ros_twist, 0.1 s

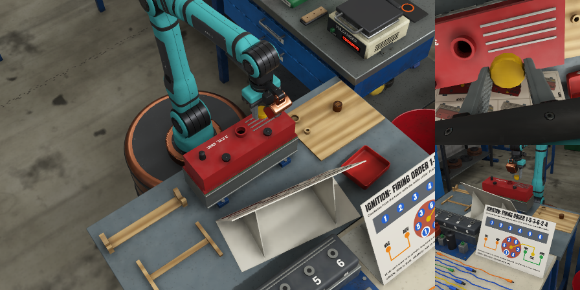R 522 0 259, 1 1 -100, 4 100 1, 40. Camera 1324 -681 1553, -49 31 -81, 61 79 -7

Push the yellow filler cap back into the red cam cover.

twist: {linear: {x: -0.057, y: -0.163, z: -0.070}, angular: {x: 0.00, y: 0.00, z: 0.00}}
gripper: {position: 0.031}
